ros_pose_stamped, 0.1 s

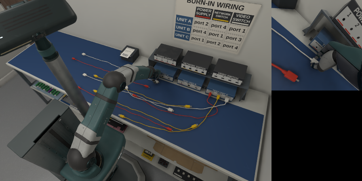R 57 700 875, 0 0 -100, 1 100 1, 6, tips 16 33 124, 15 63 126, 7 43 71. Base. Camera 431 -34 1819, -38 49 -78, 85 51 -10
pose: {position: {x: 0.0569, y: 0.6996, z: 0.8750}, orientation: {x: 0.007, y: 1.000, z: 0.003, w: 0.001}}
gripper: {position: 0.0057}
thumb: {thumb_x: 0.0155, thumb_y: 0.0326, thumb_z: 0.1240}
index: {index_x: 0.0154, index_y: 0.0632, index_z: 0.1256}
middle: {middle_x: 0.0066, middle_y: 0.0433, middle_z: 0.0715}
base: {forward: 0.0000, left: 0.0000, turn_left: 0.000}

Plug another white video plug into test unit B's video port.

pose: {position: {x: 0.0572, y: 0.6983, z: 0.8738}, orientation: {x: 0.007, y: 1.000, z: -0.001, w: 0.002}}
gripper: {position: 0.0000}
thumb: {thumb_x: 0.0172, thumb_y: 0.0467, thumb_z: 0.1195}
index: {index_x: 0.0173, index_y: 0.0462, index_z: 0.1196}
middle: {middle_x: 0.0066, middle_y: 0.0433, middle_z: 0.0685}
